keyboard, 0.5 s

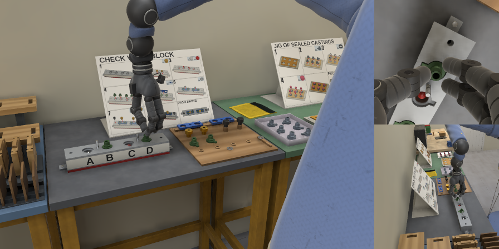R -125 431 984, 4 100 -2, 70 -4 -71, 13, tips 0 -19 177, 15 17 178, -15 17 178. Camera 520, 0 39 92, 100 0 0

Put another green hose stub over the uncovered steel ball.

> d101 r2 w26 i1 e10 j1 z3 index 0 1 0 middle 0 1 0
